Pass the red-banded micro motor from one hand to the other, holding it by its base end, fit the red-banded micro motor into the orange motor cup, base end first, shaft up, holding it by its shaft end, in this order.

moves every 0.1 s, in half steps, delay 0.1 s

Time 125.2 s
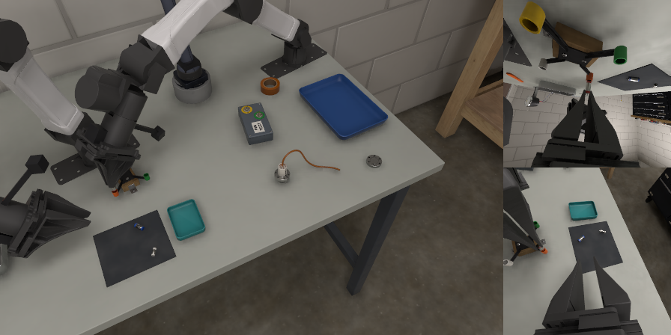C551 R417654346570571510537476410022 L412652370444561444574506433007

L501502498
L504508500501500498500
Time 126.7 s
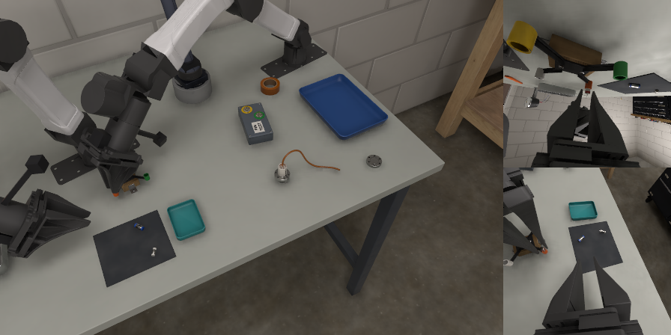C551 R417654346570571510537476410022 L412655370443559443573506432015

L498490499
L500460500499500502500
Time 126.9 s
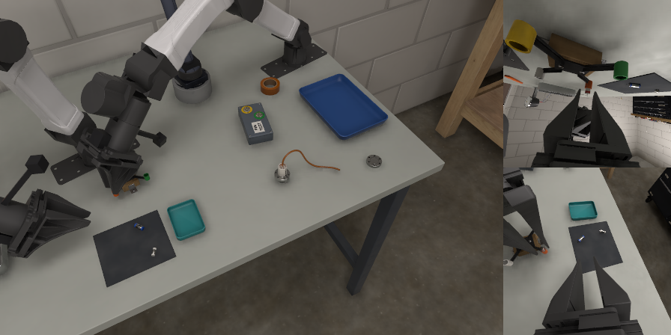C551 R417654346570571510537476410022 L412655370442558443573506432023

L501422503498500503500
L504398505
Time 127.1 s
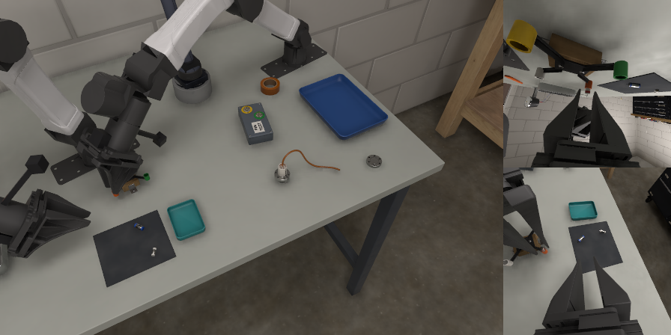C551 R417654346570571510537476410022 L412654370443559443574506433023

L507390507
L509396512494500506500
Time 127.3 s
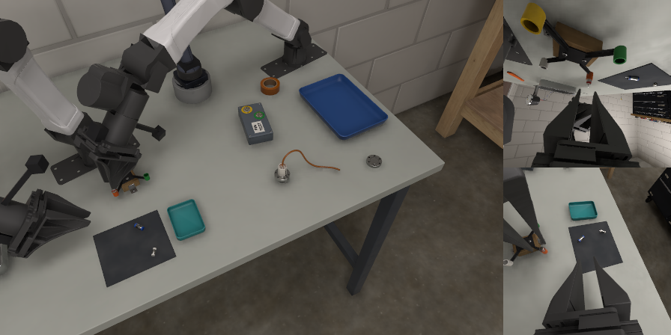C551 R417654346570571510537476410022 L413649370443559443574506433023

L510408514
L512432507
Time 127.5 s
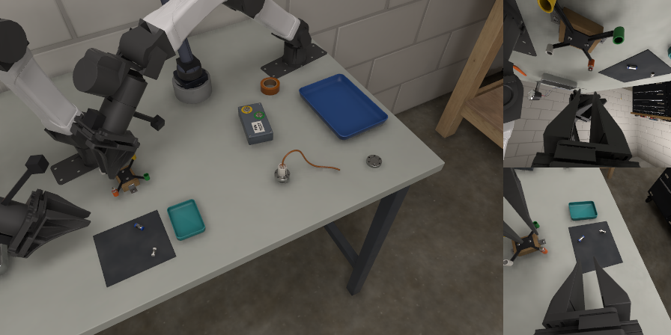C551 R417654346570571510537476410022 L413642371443559443573506432023

hold
hold
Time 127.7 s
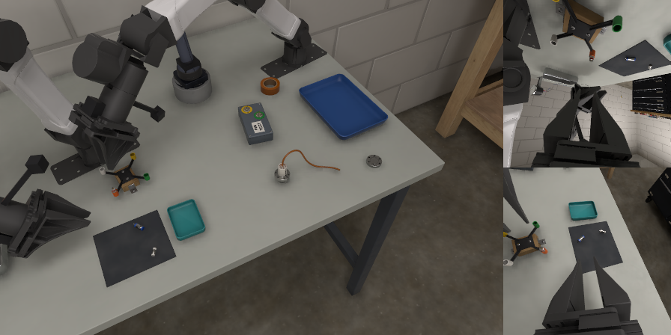C551 R417654346570571510537476410022 L415637372442558443574506433023

hold
hold
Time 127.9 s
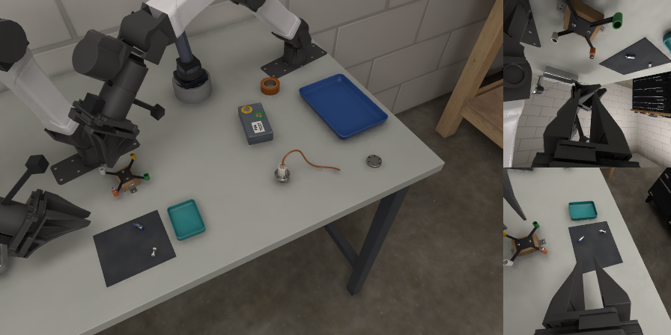C551 R417654346570571510537476410022 L415637372442558442574506432023

hold
hold
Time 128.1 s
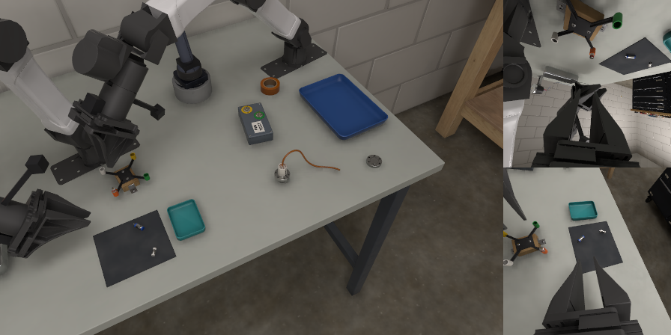C551 R417654346570571510537476410022 L415637372442558442574506432023

hold
hold
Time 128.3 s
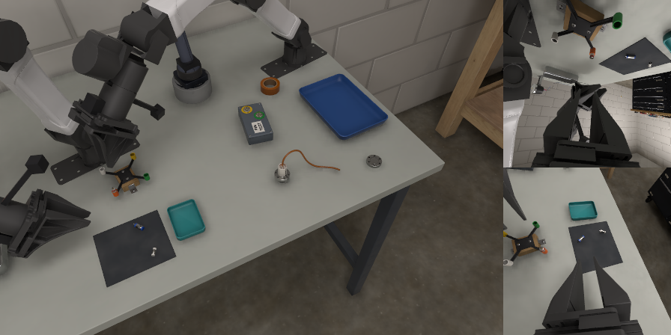C551 R417654346570571510537476410022 L415637372442558442574506432023

hold
hold
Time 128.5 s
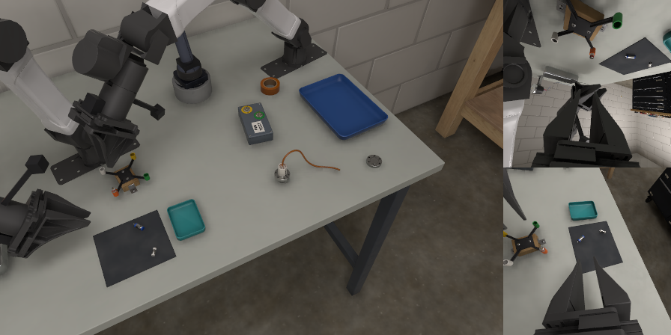C551 R417654346570571510537476410022 L415637372442558442574506432023

done
